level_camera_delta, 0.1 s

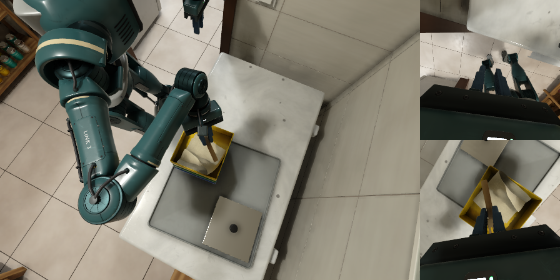R 0 589 186, 18 92 -36, -91 1 -41, 13. L -33 571 609, 0 100 -1, -37 -1 -93, 22. Base. Camera 779, 2 95 30, 100 -2 0

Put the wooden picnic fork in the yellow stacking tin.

R490501494500502501487 L500500500 B500500500
